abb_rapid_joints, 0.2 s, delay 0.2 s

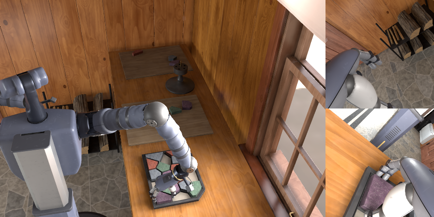R joints 43 138 -134 103 -29 62 -6, -139 -478 855, 3 4 -100, -1 100 4, 71, tips 16 3 124, 24 88 125, 6 89 125, -10 42 56, -22 42 51. L joints 94 33 -100 136 53 -97 112, 411 84 946, 0 0 -100, -99 -15 0, 85, tips 15 3 125, 24 -97 125, 6 -97 126, -10 -40 66, -21 -39 59. Torso joints 664. Base. Camera -1027 -313 2143, 75 -14 -64, -18 -98 0
T_ROB_R: MoveAbsJ [43.3,137.9,-133.7,102.6,-29.4,61.6,-5.5], vmax, fine, tool0;
T_ROB_R: g_MoveTo 70.8;
T_ROB_R: Set_thumb [15.5,2.6,124.4];
T_ROB_R: Set_index [24.2,88.1,125.4];
T_ROB_R: Set_middle [6.3,88.6,125.3];
T_ROB_R: Set_ring [-10.4,42.1,56.2];
T_ROB_R: Set_little [-21.9,41.6,50.9];
T_ROB_L: MoveAbsJ [94.2,32.5,-99.5,136.1,53.2,-96.8,112.1], vmax, fine, tool0;
T_ROB_L: g_MoveTo 85.1;
T_ROB_L: Set_thumb [15.4,3.3,124.6];
T_ROB_L: Set_index [24.1,-96.7,125.4];
T_ROB_L: Set_middle [6.5,-96.8,125.5];
T_ROB_L: Set_ring [-9.9,-40.1,66.0];
T_ROB_L: Set_little [-21.3,-38.6,59.4];
Set_torso [664.2];
Set_base [0.0,0.0,0.0];

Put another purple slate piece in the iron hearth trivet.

T_ROB_R: MoveAbsJ [36.9,137.6,-132.0,103.9,-24.3,61.5,-10.5], vmax, fine, tool0;
T_ROB_R: g_MoveTo 79.0;
T_ROB_R: Set_thumb [15.5,-0.3,124.4];
T_ROB_R: Set_index [24.2,94.1,125.4];
T_ROB_R: Set_middle [6.3,93.6,125.3];
T_ROB_R: Set_ring [-10.4,40.8,62.6];
T_ROB_R: Set_little [-21.0,39.3,56.2];
T_ROB_L: g_MoveTo 85.3;
T_ROB_L: Set_thumb [15.5,3.2,124.6];
T_ROB_L: Set_index [24.0,-96.9,125.4];
T_ROB_L: Set_middle [6.4,-97.0,125.5];
T_ROB_L: Set_ring [-9.9,-40.0,65.5];
T_ROB_L: Set_little [-20.6,-38.8,58.9];
Set_base [0.1,0.0,0.0];
